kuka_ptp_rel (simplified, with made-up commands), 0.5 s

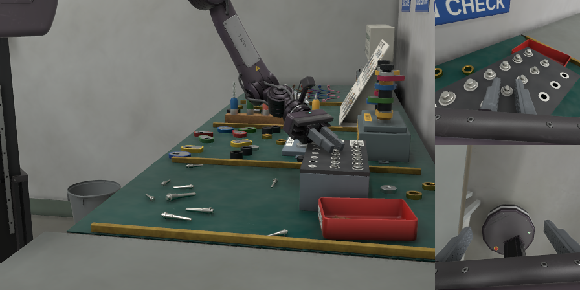R joints -8 1 -2 112 3 -104 24, 404 -215 1004, 0 0 -100, -41 -91 0, 110. L joints 32 77 -113 56 59 7 -69, 431 651 1013, 93 1 -37, 0 -100 -1, 21. Torso joints 946. Base. Camera 1348 -226 1311, -83 51 -23, 53 85 -1

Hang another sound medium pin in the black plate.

R: PTP_REL {A1 -0.08, A2 -0.04, A3 0.10, A4 0.07, A5 0.00, A6 0.03, A7 -0.09}
L: PTP_REL {A1 9.01, A2 9.51, A3 0.58, A4 14.14, A5 -14.80, A6 3.69, A7 -6.01}
L: GRIP(21.2)
